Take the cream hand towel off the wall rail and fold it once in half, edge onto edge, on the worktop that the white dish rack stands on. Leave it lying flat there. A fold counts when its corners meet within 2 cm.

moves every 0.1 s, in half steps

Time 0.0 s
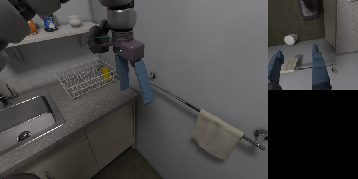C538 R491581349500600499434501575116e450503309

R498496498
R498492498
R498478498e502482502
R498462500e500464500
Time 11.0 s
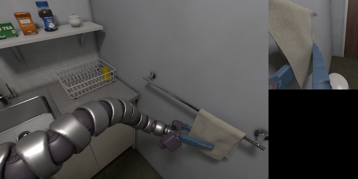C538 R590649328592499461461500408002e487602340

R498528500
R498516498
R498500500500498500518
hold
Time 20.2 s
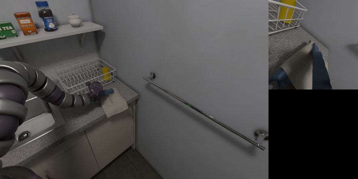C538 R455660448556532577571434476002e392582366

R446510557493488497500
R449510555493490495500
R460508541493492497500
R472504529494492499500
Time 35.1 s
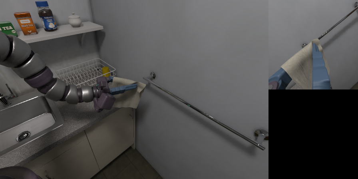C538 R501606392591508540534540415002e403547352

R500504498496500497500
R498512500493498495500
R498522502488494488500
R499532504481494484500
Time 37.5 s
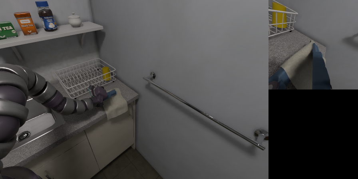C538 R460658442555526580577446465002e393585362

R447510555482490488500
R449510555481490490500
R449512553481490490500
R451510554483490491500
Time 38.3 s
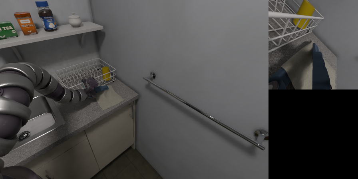C538 R443663461551535578570430485002e392583371

hold
hold
R506484491504500503500
R514470482507502505500
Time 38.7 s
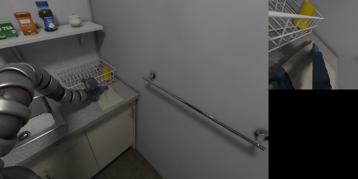C538 R443662461551534579571431485002e392583371

R526450470513506509500
R534436462516510511500
R543418455520512514500e483458470
R548410450524512515500e485458473
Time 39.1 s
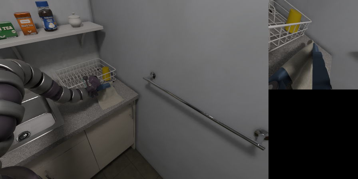C538 R450650453551530580576440474002e390576364

R546410450526512515500
R547414448526514515500
R546412450530514516500
R546416450531512516500
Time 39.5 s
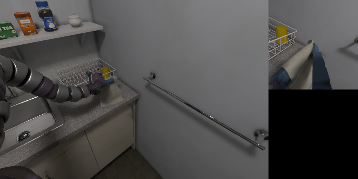C538 R461632443554523581580456459002e387568356

R547420448534510515500
R547422446534510515500
R547424444533512517500
R549428446535512517500
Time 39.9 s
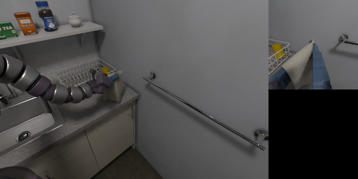C538 R471616432557511581581478446002e390562353

R554440443534512515500
R556456440532510512500
R566482431530514512500
R573506427527516509500
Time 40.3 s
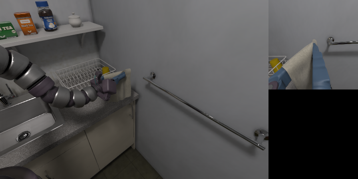C538 R485607419563501577577500437002e399560352

R572526430523516506500
R570540434519514506500
R553550455512502502500
R534556480502488498500
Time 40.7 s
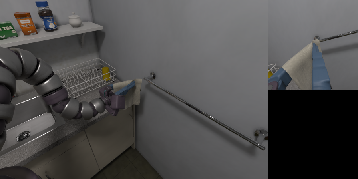C538 R499615407569494572572512432002e412571356

R514564503495476495500
R501566516489470494500
R494566521489470494500
R494560519489472496500
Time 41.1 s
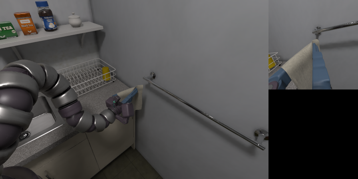C538 R500630410554495584584505446002e424587353

R493550513488476498500
R495530505492482498500e537512477
R495512503e527504489
Re511496498
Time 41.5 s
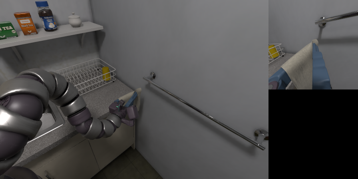C538 R499638412544499590590502456002e432592349

hold
hold
hold
hold
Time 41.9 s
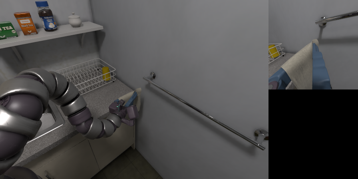C538 R499638412544499590590502456002e432591349

hold
R498496500
hold
hold
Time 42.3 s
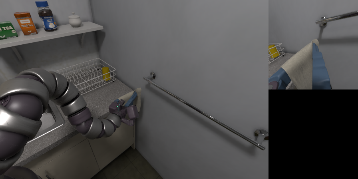C538 R499638412544499590590502456002e432591349

hold
hold
hold
hold
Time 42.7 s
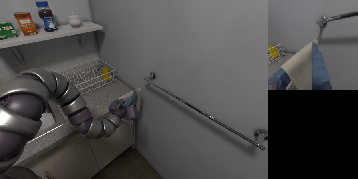C538 R499638412544499590590502457002e432591349

hold
hold
hold
hold
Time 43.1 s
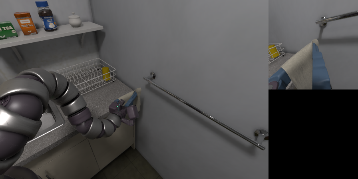C538 R499638412544499590590502456002e432591349

hold
hold
hold
hold
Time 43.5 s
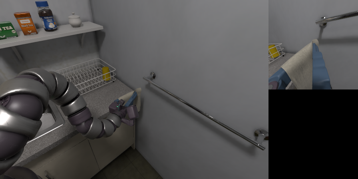C538 R499638412544499590590502457002e432591349

hold
hold
hold
hold
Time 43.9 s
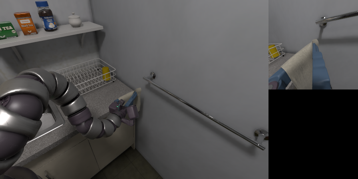C538 R499638412544499590590502456002e432591349

hold
hold
R487500502500498500500
R472506507498496498500
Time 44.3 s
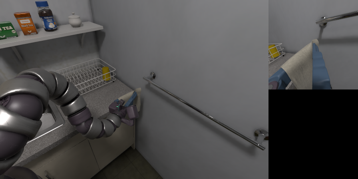C538 R498638413543499590590502457002e431591349

R461510513
R454512516500496500500
R452512515500496500500
R454512516498496500500
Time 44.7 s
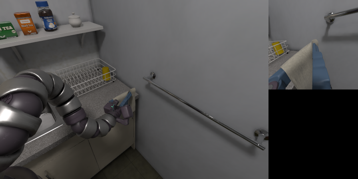C538 R489642416541499591591500459002e424595351

R456514518498496500500
R457512520498496500500e476508510
R465510524498498498500e479500512
R472508529496498497500
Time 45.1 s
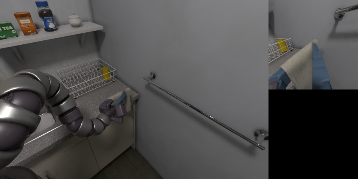C538 R480645421539500592592499461002e418596354

R481506537495498495500
R487506538493500495500e502484513
R490506543491500496500e513478517
R493506548491500496500e512480512
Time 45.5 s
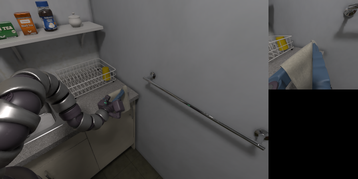C538 R477647430539502592592493461002e417594357

R493508546491498496500e511486506
R492506543491498494500e511490506
R488508540489500492500e506490511
R483510537485498491500e504484513
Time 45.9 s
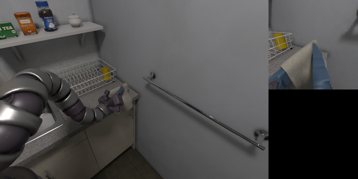C538 R475649441539505592591486462002e419592359

R474512540480498486500e493480515
R467514543475500481500
R461518543472500478500
R459518545472500478500
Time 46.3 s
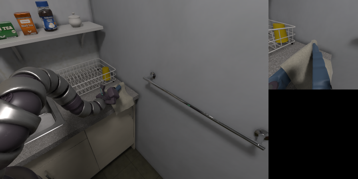C538 R468653451541515590588468466002e415588362

R459520543472500478500
R458520541471500480500
R455520542469500480500
R458520541472500478500
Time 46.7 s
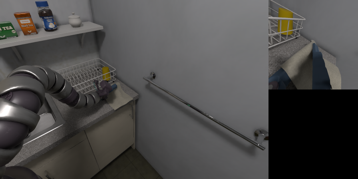C538 R459658461545526585581447474002e409585368

R460516539475500481500
R467512532477500481500
R475508524482498486500
R483506513489498492500
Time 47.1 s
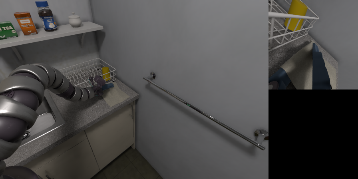C538 R452662469549533580572433484002e405585374

hold
hold
hold
hold
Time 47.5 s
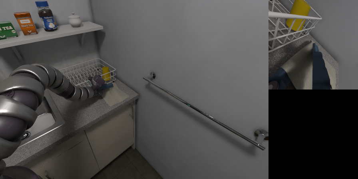C538 R452663469549534580571431485002e405585375

hold
hold
hold
R501496496
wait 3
R504490491503506496500
R509484485505510493500
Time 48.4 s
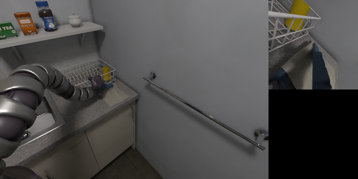C538 R452662468552532579570431483002e404585375

R512482482506512491500
R509484483506512491512
R506488489
hold
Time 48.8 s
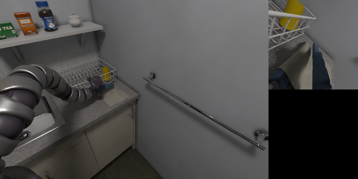C538 R454660466558528577565428477014e400587376

hold
R499496496
R498496487502504500500
R496494481502508500500
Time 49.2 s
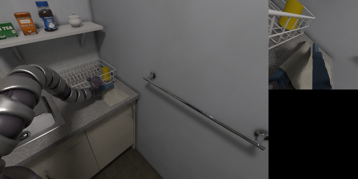C538 R454660465559527576565428475014e400587375

R494496478500510500500
R494496480500510500500
R500496490500508500500
R506496499
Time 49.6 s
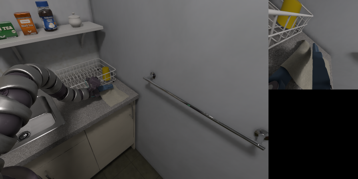C538 R454660462564527572563428471014e395586376

R511496506
R515494509
R515494509
R511496506
